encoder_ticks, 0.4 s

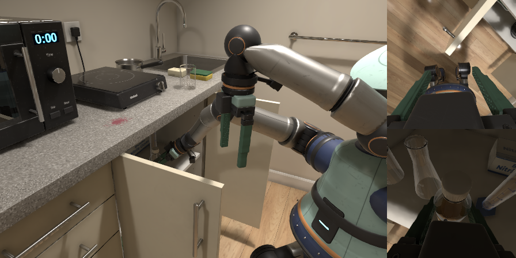R joints 115 11 133 96 135 41 63, 503 -585 604, 67 -34 -66, -45 -89 0, 54. L joints 144 -18 -126 32 -21 111 -134, 406 -56 949, 0 0 -100, 0 -100 0, 80. Torso joints 16. Camera 649 409 1244, -28 -86 -42, -95 30 2
3357,2177,3559,3141,3587,2520,2767,54,3686,1844,615,2418,1813,3308,525,80,16

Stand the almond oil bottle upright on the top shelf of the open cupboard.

3362,2181,3560,3139,3572,2520,2774,79,3687,1845,615,2417,1813,3309,525,80,15
